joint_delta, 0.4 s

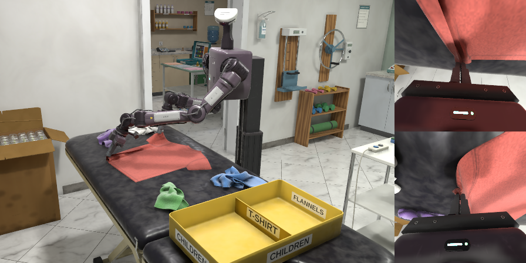R joints -8 7 -28 119 13 -86 -10, 436 -66 917, 37 14 -92, -44 90 -4, 2. L joints 42 7 -26 50 -18 -56 52, 733 146 880, 51 1 -86, -18 98 -10, 2. Torso joints 812. Base. Camera 716 1945 1576, -24 -92 -31, -97 24 2

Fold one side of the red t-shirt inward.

R582604331552539493638498 L453522567580454503515498 B500500500
